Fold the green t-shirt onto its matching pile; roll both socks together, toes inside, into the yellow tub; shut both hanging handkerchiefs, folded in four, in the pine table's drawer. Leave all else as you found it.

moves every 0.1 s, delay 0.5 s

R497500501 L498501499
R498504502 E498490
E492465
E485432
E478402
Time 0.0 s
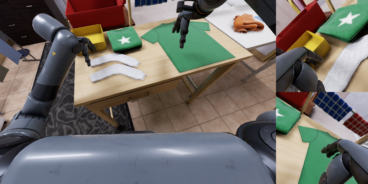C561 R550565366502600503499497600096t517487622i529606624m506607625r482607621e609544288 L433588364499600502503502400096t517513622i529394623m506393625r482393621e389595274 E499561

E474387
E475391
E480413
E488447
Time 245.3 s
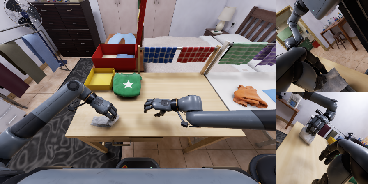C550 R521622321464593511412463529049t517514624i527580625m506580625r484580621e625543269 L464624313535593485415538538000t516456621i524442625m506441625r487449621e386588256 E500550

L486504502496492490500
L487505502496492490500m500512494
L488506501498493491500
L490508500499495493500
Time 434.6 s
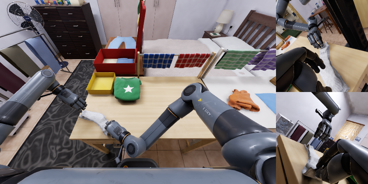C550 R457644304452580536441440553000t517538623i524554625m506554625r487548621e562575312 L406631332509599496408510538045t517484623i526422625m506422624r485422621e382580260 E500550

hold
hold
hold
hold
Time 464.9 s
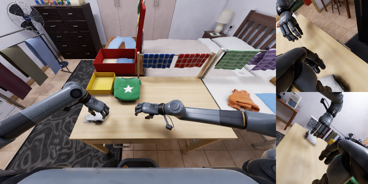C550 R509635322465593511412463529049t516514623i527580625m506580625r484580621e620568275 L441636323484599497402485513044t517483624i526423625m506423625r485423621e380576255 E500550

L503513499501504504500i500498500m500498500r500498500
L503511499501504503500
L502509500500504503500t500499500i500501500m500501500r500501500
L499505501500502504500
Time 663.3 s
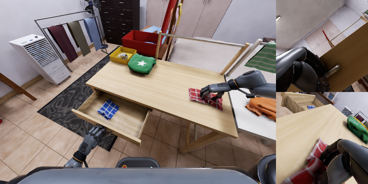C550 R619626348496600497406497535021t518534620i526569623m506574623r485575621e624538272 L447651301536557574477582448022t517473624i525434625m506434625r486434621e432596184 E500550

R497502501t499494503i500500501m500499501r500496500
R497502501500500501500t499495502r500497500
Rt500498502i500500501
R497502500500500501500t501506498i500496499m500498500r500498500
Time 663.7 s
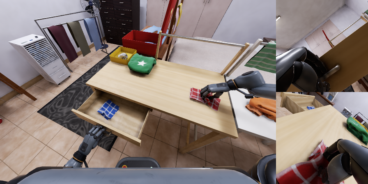C550 R618627348495600497406496535001t518546617i525561622m506565622r486566621e624538272 L447651301536557574477582448022t517473624i525434625m506434625r486434621e432596184 E500550

R497502501t501513495i499492497m500496499
R497502501500500501500t502521490i499487495m500493498r500498500
R497502501500500502500m500493498
R497502501500500502500t503520490i499487495m500493498
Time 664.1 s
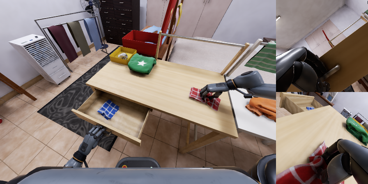C550 R617627349494600497407495535004t518540620i525560623m506562623r486561621e624538272 L447651301536557574477582448022t517473624i525434625m506434625r486434621e432596184 E500550

R497502501500499502500t503521490i499486495m500493498r500499500
R497502501501499503500i499485494m500493498r500498500
R498502500501500503500t503522489i499484494m500493498r500498500
R499502500i499483494m500492498r500498500
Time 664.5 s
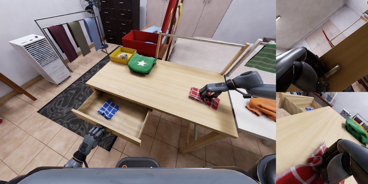C550 R616627349492600498407493535000t518544620i525559623m506560622r486559621e624539272 L447651301536557574477582448022t517473624i525434625m506434625r486434621e432596184 E500550

Rm500492497
Rt503523488r500498500
Ri499482493m500492497
hold
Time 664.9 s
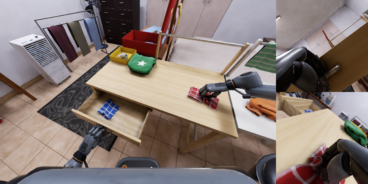C550 R615626350488599499407489535000t518544620i525560623m506559623r486558621e624539273 L447651301536557574477582448022t517473624i525434625m506434625r486434621e432596184 E500550

hold
Rt503524488m500492497r500499500 Lm500499499
hold
hold
Rt504525487i498481492m500491496 Lm500500501
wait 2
R499501500499500500500
R499498500497500499500
R500494500497500499500
R500489501497501499500
R500486500497501499500
R500484501497501500500
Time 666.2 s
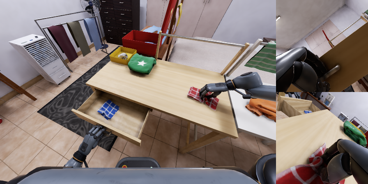C550 R615626350488599499407489535000t518544621i525559624m506558624r487554621e624540273 L447651301536557574477582448022t517473624i525434625m506434625r486434621e432596184 E500550

R500484501497500500500
R500484501497500499500
R499484500496500499500
R498482500494500500500
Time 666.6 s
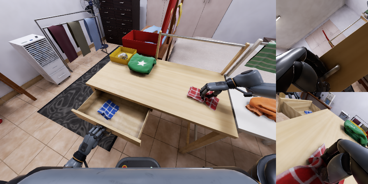C550 R615624349489599495407491536000t518544621i525560624m506557624r487554621e623538273 L447651301536557574476582448022t517473624i525434625m506434625r486434621e432596183 E500550

R498480500493500500500e496492506
R497479500493500500500
R496478499493500500500
R495479498493500500500 Lm500499500
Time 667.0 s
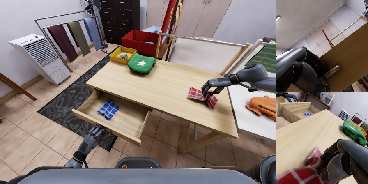C550 R615617349490599491407494537000t518544621i525560624m506557624r487554621e623536272 L447651301536557574477582448022t517473624i525434625m506434625r486434621e432596183 E500550

R494480497493500500500
R494482497493500500500
R493485497493500500500
R492489496493500500500
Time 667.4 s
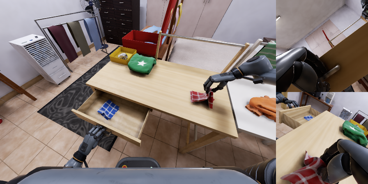C550 R614608349490598482407498537000t518544621i525560624m506557624r487554621e622533274 L447652301536557574477582448022t517473624i525434625m506434625r486434621e432596183 E500550

R489493494493499500500
R485495494494499499500
R479496492494499498500r500499500
R475496489494499499500
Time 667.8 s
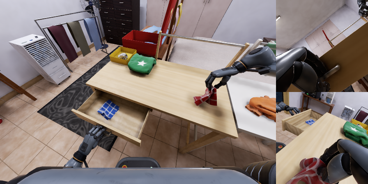C550 R611600347491595472407502537000t518544621i525560624m506557623r487554621e621530275 L447652301536557574477582448022t517473624i525434625m506434624r486434621e432596184 E500550

R470496487494498499500
R467497486494498498500
R464497486494499498500
R462497485494499499500 Lm500498501
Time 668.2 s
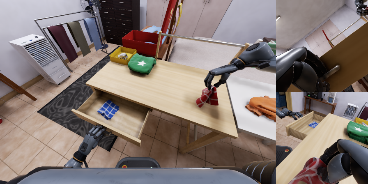C550 R606596345492592462407506536000t518544621i525559624m506557623r487554621e620529275 L447652301536557574477582448022t517473624i525434625m506434624r486434621e432596183 E500550

R461498484494499499500
R462498484494499499500
R464499484495499499500
R465500484495499499500
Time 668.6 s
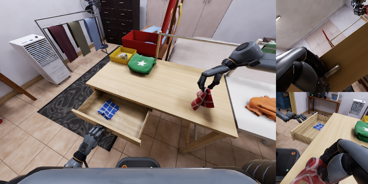C550 R594594339496589454406513533000t518544621i525559624m506557623r487553621e620526273 L447652301536557574477582448022t517473624i525434625m506434624r486434621e432596184 E500550

R465500482496498499500
R465501481497498499500 Lm500499500
R464502479498499498500
R462503477498499498500
